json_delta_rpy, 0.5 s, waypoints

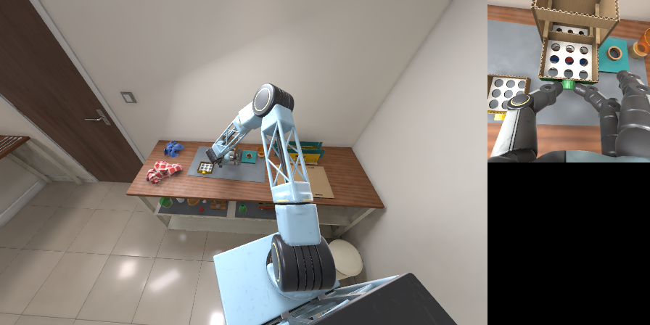R 833 37 902, 54 -31 -79, -41 -91 7, 17, tips 0 -22 175, 30 95 177, 0 18 177, -30 94 177. Camera 16 177 1780, 63 -22 -74, -32 -95 0

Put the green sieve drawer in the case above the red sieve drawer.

{"arm": {"position": {"x": 19.5, "y": -9.2, "z": 0.6}, "rotation": {"roll": -0.2, "pitch": -0.2, "yaw": -0.1}, "grip": 0.02, "thumb": {"thumb_x": 0.0, "thumb_y": 26.5, "thumb_z": -11.8}, "index": {"index_x": 0.0, "index_y": 0.5, "index_z": -0.6}, "middle": {"middle_x": 0.0, "middle_y": -39.1, "middle_z": -21.0}, "ring": {"ring_x": 0.0, "ring_y": -0.1, "ring_z": 0.1}}}
